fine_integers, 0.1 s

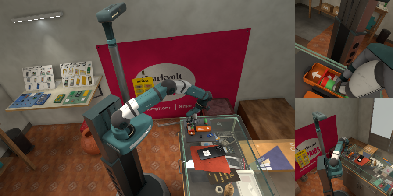R 309 409 1039, 23 -33 -92, -83 -56 -1, 0, tips 16 39 125, 17 50 125, 7 44 68. Base. Camera 732 -439 2043, -55 57 -61, 78 61 -13
30910,40933,103879,25688,-13589,5417,0,1573,3871,12463,1685,4978,12513,655,4407,6840,0,0,0

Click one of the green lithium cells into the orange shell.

30996,40925,103546,25690,-13582,5386,37,1598,4690,12223,1789,4216,12258,653,4407,6827,0,0,1
